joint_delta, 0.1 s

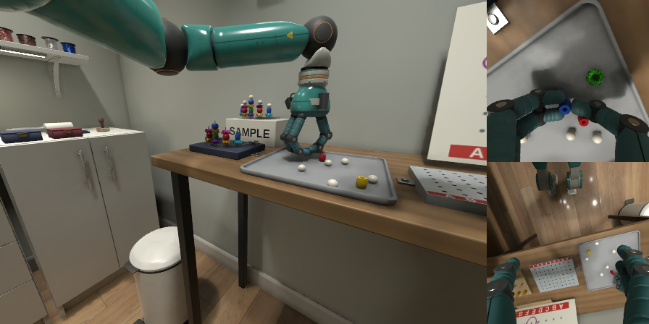R joints 145 40 -69 99 120 -99 6, 370 41 1045, 0 0 -100, 0 100 0, 126, tips 0 -75 146, 12 74 147, -12 74 147. L joints 95 70 -57 97 -92 93 25, 549 255 816, 1 0 -100, 92 -40 1, 6, tips 0 12 129, 12 -11 130, -12 -11 131. Torso joints 351. Base. Camera 157 66 918, 67 68 -28, 71 -70 0

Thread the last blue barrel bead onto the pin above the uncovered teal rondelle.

L498554521518529515454496t500499499i500502500m500501499 B500500500
